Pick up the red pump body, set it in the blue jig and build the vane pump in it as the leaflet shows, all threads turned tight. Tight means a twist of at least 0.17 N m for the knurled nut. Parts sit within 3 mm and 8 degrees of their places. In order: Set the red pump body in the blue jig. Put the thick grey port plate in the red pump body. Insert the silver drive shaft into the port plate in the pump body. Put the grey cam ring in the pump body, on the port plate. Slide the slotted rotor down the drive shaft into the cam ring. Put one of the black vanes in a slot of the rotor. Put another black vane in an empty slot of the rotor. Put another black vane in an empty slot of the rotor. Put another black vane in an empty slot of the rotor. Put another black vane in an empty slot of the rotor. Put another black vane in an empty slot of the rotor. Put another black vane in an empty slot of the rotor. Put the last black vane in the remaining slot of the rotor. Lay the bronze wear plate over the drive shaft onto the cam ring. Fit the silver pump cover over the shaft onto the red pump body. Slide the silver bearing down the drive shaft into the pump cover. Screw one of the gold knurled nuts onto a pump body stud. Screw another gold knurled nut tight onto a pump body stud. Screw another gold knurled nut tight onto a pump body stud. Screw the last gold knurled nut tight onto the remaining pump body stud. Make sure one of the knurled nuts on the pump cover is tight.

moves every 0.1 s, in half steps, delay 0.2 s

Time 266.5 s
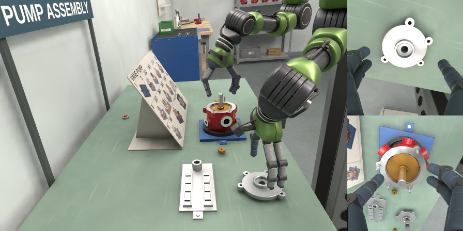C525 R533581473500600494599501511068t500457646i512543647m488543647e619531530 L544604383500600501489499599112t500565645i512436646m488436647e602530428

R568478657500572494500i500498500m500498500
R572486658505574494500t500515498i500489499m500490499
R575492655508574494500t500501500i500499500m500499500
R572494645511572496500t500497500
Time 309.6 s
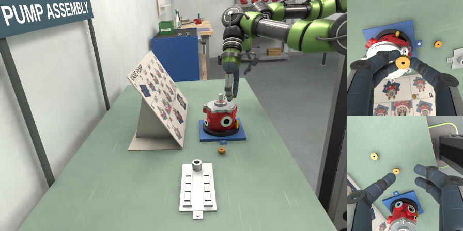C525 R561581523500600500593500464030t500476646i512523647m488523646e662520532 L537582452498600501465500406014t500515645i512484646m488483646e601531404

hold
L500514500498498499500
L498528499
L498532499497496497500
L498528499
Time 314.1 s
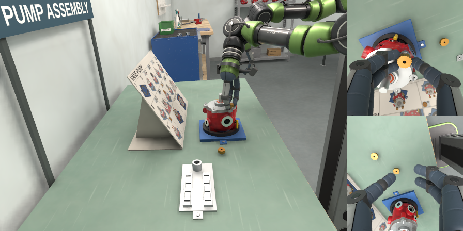C525 R561582523500600500593500464030t500476646i512523647m488523646e662520532 L536590453500600500442500419017t500518645i512483646m488484646e602530401

L503498500500644500500t500488496i500508498m500507498
L502498501502642501500i500508498
L503498500502632501500
L503498500502620501500t500490496i500506498m500506498
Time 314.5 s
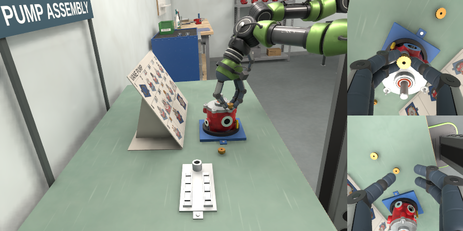C525 R561581522500600500593500464030t500476646i512523647m488523646e662520532 L536590453502600499401501485014t500516645i512485646m488486646e611527393

L503498500502564504500t500495498i500503499m500502499
L501498498502492504500t500500499i500499500m500499500
L501498498502430504500t500502500i500498500m500498500
L500498497502390501500t500502500i500497500m500497500
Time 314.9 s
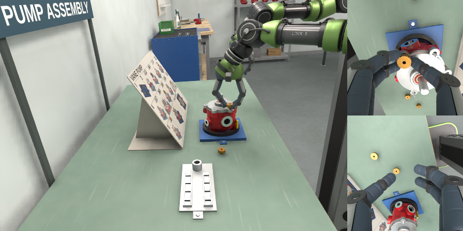C525 R561581523500600500593500464030t500476646i512523647m488523646e662520532 L536590453500600499403501523017t500518645i512485646m488485646e617525392

L498498499502370501500t500502500i500496500m500496500
L498498499500360503500
L499498502499356502500i500502501m500502501
L500498500497354500500t500497499i500502500m500502500
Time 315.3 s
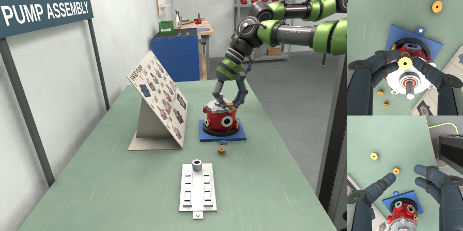C525 R561581523500600500593500464030t500476646i512523647m488523646e662520532 L536590453500600501408501462022t500521645i512481646m488481646e609528394

L500498500498376499500t500493498i500506499m500505499
L500498500498456499500t500497501i500502500m500502500
L500500500498544499500t500502501i500499500m500499500
L500500500498610499500t500498499i500502499m500503499
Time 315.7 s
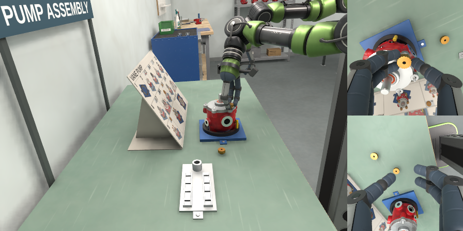C525 R561581523500600500593500464030t500476646i512523647m488523646e662520532 L536590453499600500452500412017t500518644i512484646m488484646e601531403

L500500500500636500500t500492497i500506498m500506498
L502498501500644500500t500490496i500509497m500508497
L502498501502642501500t500490496
L502498501502634501500t500490496i500509497m500507498
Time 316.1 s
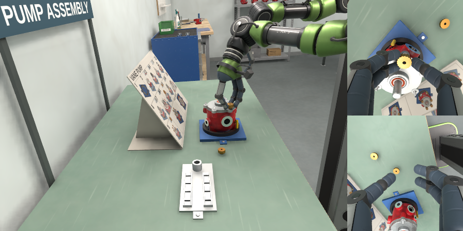C525 R561581523500600500593500464030t500476646i512523647m488523646e662520532 L536590453501600500408501462015t500518644i512485646m488486645e608528395

L503498500502624501500
L500496500502578504500t500495498i500504499m500503499
L500496500502506504500t500499500i500499500m500499500
L500498500503440503500t500501500i500498500m500498500
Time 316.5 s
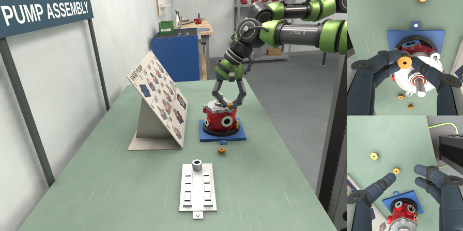C525 R561581523500600500593500464030t500476646i512523647m488523646e662520532 L536590453501600499405502530015t500518644i512486646m488486645e617525392

L500498500502396501500t500503500i500497500m500497500
L498500499502372501500i500497500
L498498499500360503500
L498498499499356502500t500499501i500502501m500501501
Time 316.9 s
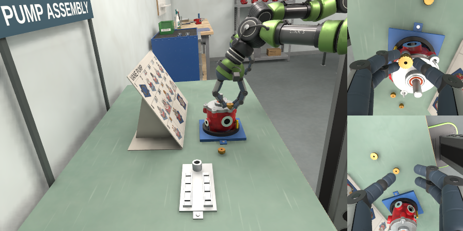C525 R561581523500600500593500464030t500476646i512523647m488523646e662520532 L537590453501600500403501475022t500521645i512482646m488483646e612527393

L500498500499354502500t500497501m500502501
L500498500497366500500
L500498500497438500500t500501500i500501500m500501500
L499498502498528499500t500496498i500504498m500503498
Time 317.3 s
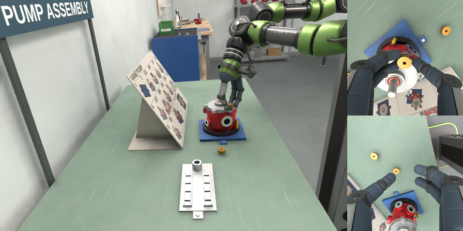C525 R561581523500600500593500464030t500476646i512523647m488523646e662520532 L536590453499600501443500418019t500519645i512484647m488483647e603530401

L500500500498600499500t500492497i500507497m500507498
L501500498498632499500i500507497m500506498
L501498498500642500500t500494498i500506498m500503499
L501498498500644500500t500493498i500507498m500504499
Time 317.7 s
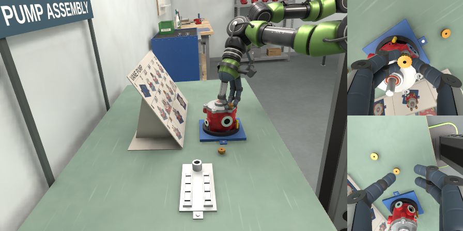C525 R561581523500600500593500464030t500476646i512523647m488523646e662520532 L536590453500600500420500440015t500518644i512485646m488486646e605529398

L500498500502636501500t500492497i500508497m500505498
L503498500502626501500t500491497i500508497m500506498
L500498500503590503500t500494498i500505498m500504499
L501498498503520503500t500499500i500501500m500501500
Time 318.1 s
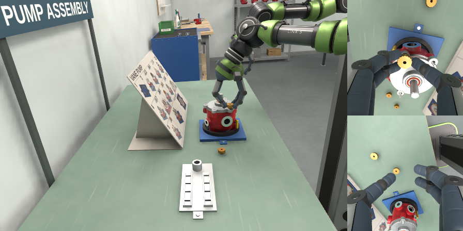C525 R561581523500600500593500464030t500476646i512523647m488523646e662520532 L536590453501600499401502515014t500518644i512486646m488487646e615525392

L501498498503452503500t500501500i500498500m500498500
L501498498502402501500t500503500i500497500m500497500
L498500499500376500500t500503500i500496500m500496500
L496500499499362502500
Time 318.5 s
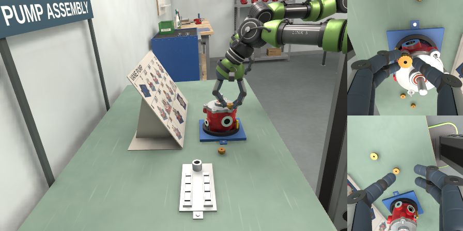C525 R561581523500600500593500464030t500476646i512523647m488523646e662520532 L537590453501600500400501499020t500521645i512483646m488484646e615525392

L497498500499356502500t500499500i500501500m500500501
L499498502499354502500t500496500i500503500m500502500
L500498500499358502500m500502500
L500498500497422500500t500496500m500502500
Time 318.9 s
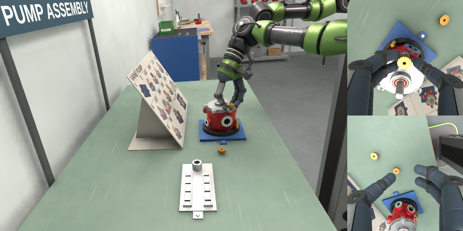C525 R561581523500600500593500464030t500476646i512523647m488523646e662520532 L536590453500600501426501433021t500521645i512483646m488483647e605529398

L500498500498512499500t500498499i500502499m500502499
L500500500497590497500t500494498i500505498m500505498
L503500500498628499500i500506498m500505498
L503498500500640500500
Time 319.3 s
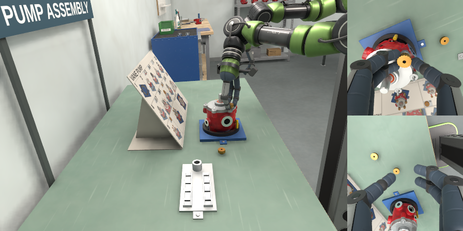C525 R561582523500600500593500464030t500476646i512523647m488523646e662520532 L536590453500600500436500423016t500518645i512484646m488485646e603530401

L503498500500644500500t500494498i500506498m500504499
L503498500502638501500t500493497i500507498m500505499
L503500500502628501500t500491496m500506498
L500498500503602503500t500493497i500505498m500504498
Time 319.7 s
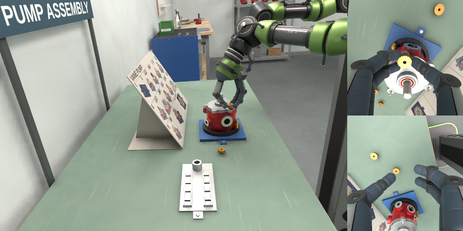C525 R561581523500600500593500464030t500476646i512523647m488523646e662520532 L536590453501600499400501493015t500518645i512485646m488486646e612526393

L501498498503534503500t500498500i500501500m500501500
L501498498503466503500t500501500i500498500m500498500
L501498498502410501500t500502500i500497500m500497500
L498500499502380501500t500503500i500496500m500496500
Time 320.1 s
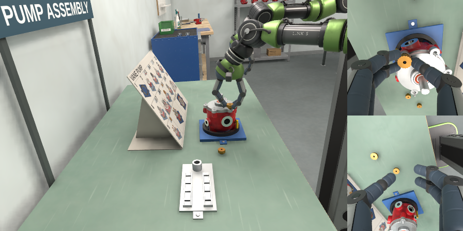C525 R561581523500600500593500464030t500476646i512523647m488523646e662520532 L537590453500600500403501525017t500519645i512485646m488486646e617525392

L497500497499364502500
L497498500499358502500i500498500
L499498502499354502500i500501500
L499498502499354502500t500495499i500504499m500503500
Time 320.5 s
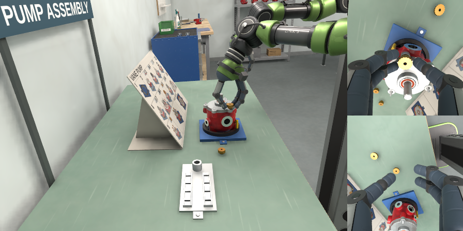C525 R561581522500600500593500464030t500476646i512523647m488523646e662520532 L536590453500600501416501445023t500522645i512481646m488482646e608528395

L500498500497380500500t500496501i500503501m500503501
L501498498498424499500t500497501i500502501
Lt500501500i500499500m500499500
Lt500497498i500503498m500503498
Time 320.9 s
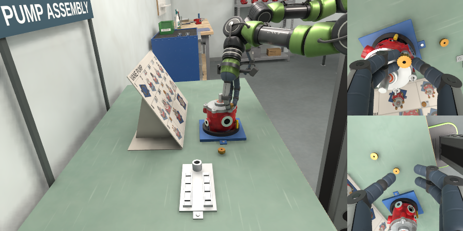C525 R561581523500600500593500464030t500476646i512523647m488523646e662520532 L536590453499600500462500407018t500519646i512484647m488484647e600531404

Lt500493497i500505498m500505498
Lt500495499i500504499m500504499
L500498500498508499500t500494498i500505498m500506498
L502500501498546499500
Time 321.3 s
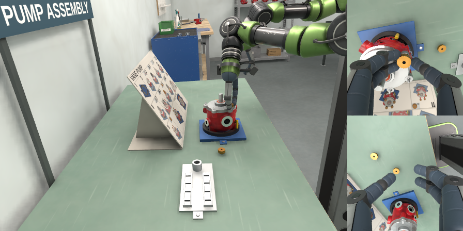C525 R561581523500600500593500464030t500476646i512523647m488523646e662520532 L536590453499600500467500406016t500517644i512484646m488484646e600531405

L502500501500592500500t500494498i500506498m500507498
L500498500500626500500t500493498
L500498500500640500500t500492497
L500498500502642501500t500491497i500507498m500507498
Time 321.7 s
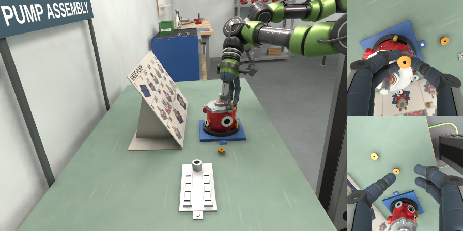C525 R561581523500600500593500464030t500476646i512523647m488523646e662520532 L536590453501600500432500427015t500517644i512485645m488486646e603530400

L502498501502642501500t500490496m500508497
L502498501502634501500i500508498
L503500500502624501500t500489496
L500498500503584503500t500494498i500504499m500504499
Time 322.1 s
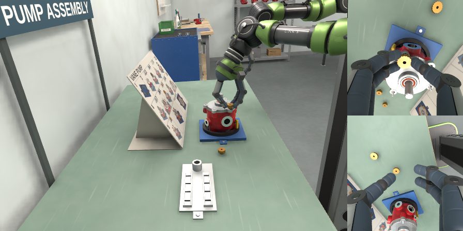C525 R561581523500600500593500464030t500476646i512523647m488523646e662520532 L536590453502600499400502499014t500517644i512486646m488486646e613526392

L501498498503512503500t500499500i500500499m500501500
L501498498503446503500t500501500i500498500m500499500
L501500498502398501500t500502500i500497500m500497500
L498500499500374503500t500503500i500496500m500496500
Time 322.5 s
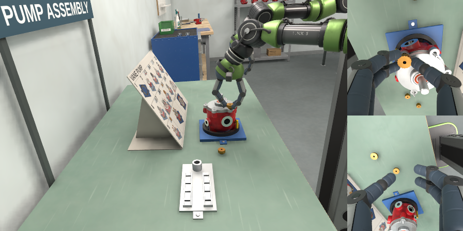C525 R561581523500600500593500464030t500476646i512523647m488523646e662520532 L536590453501600500402501521017t500519645i512485646m488485646e617525392

L498500499499362502500
L497498500499356502500t500499501i500501501m500502501
L500498500499354502500t500496501
L500498500497360500500t500496500m500503500
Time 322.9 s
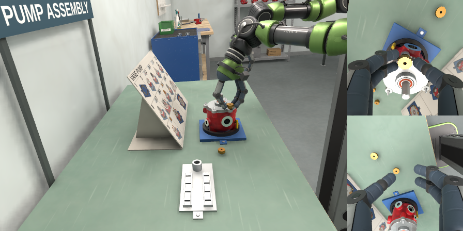C525 R561581523500600500593500464030t500476646i512523647m488523646e662520532 L536590453500600501420500440021t500521646i512483646m488482647e607528396

L500498500497430500500t500499499i500501499m500502499
L500498500498520499500t500498500i500501500
L500500500498596499500t500499500
L501500498498630499500t500495499i500504499m500504499
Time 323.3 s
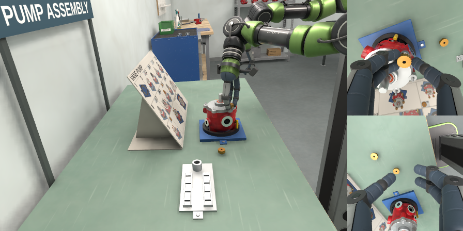C525 R561582523500600500593500464030t500476646i512523647m488523646e662520532 L536590453499600500448500415018t500519645i512484647m488484647e602530402

L503498500500642500500t500492497i500507497m500507498
L503498500500644500500t500489495i500510496m500508497
L502498501502636501500t500491496i500508497m500507498
L502498501502626501500i500506498m500506498
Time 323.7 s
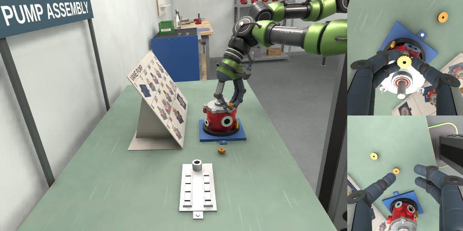C525 R561581523500600500593500464030t500476646i512523647m488523646e662520532 L536590453501600499403501475015t500518645i512485646m488486646e610527394

L500496500503596503500t500494498i500504499m500504499
L501498498503528503500t500498500i500501500m500501500
L501498498503460503500t500501500i500499500m500499500
L501498498502408501500t500502500i500498500m500497500
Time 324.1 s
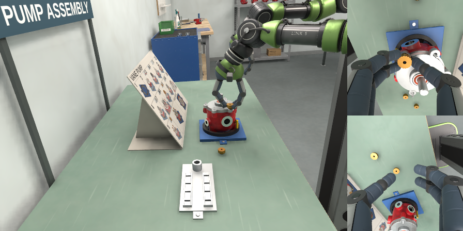C525 R561581523500600500593500464030t500476646i512523647m488523646e662520532 L536590453501600499405501531016t500518645i512485646m488486646e618525392

L498498499499378502500t500503500i500496500m500496500
L496498499499362502500i500496500m500496500
L497498500499356502500t500500499i500499500m500499500
L499498502499354502500t500497499i500502500m500502500
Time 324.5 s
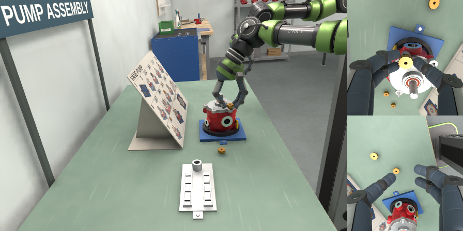C525 R561581523500600500593500464030t500476646i512523647m488523646e662520532 L537590453501600500404501471023t500522646i512482646m488483646e610527393

L500498500499356502500t500493498i500505499m500506499
L500498500497414500500t500497500i500503500m500502500
L500500500498502499500t500500501i500499500m500499500
L500500500498582499500t500498499i500502499m500503499
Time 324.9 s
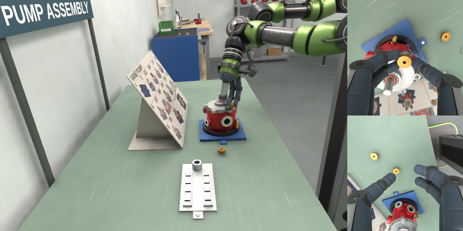C525 R561581523500600500593500464030t500476646i512523647m488523646e662520532 L536590453499600500452500412017t500518645i512484646m488484646e602531403

L501500498498626499500t500494498i500506498m500506498
L503498500500642500500
L503498500500646500500t500494498i500507498
L503498500502638501500t500493498i500507498m500505498
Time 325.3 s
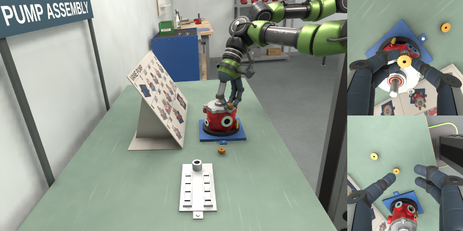C525 R561581523500600500593500464030t500476646i512523647m488523646e662520532 L536590453501600500408501462015t500518644i512485646m488486646e607529396

L501498498502628501500t500492497m500506498
L501498498503606503500t500493497i500505498m500505498
L500498497502542504500t500498499i500502499m500501499
L500498497502472504500t500501500i500499500m500499500
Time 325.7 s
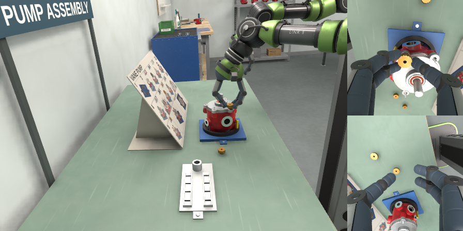C525 R561581523500600500593500464030t500476646i512523647m488523646e662520532 L536590453501600499403502525014t500518644i512485646m488487646e617525392

L500498497502416501500t500502500i500497500m500498500
L498500499502382501500t500503500i500496500m500497500
L498500499500366500500m500497500
L497498500499358502500
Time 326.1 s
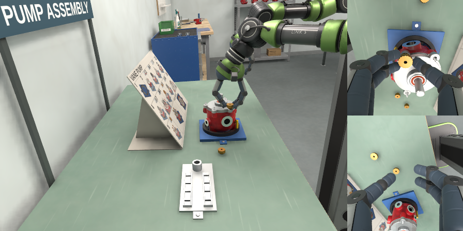C525 R561581523500600500593500464030t500476646i512523647m488523646e662520532 L537590453501600500400501495020t500521645i512483646m488484646e613526392

L499496502499354502500t500497501i500503501m500501501
L500498500499354502500t500497501m500502501
L500498500497396500500t500497501
L500500500498484499500t500499500m500501500
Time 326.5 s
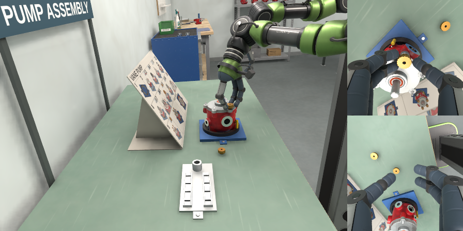C525 R561581523500600500593500464030t500476646i512523647m488523646e662520532 L536590453499600501436500423020t500520645i512483647m488483647e603530400

L500500500498568499500t500495498i500504498m500504498
L500500500498620499500t500491496i500508497m500508497
L501498498498640499500t500489495i500510496m500509496
L503498500500644500500t500490496m500508497
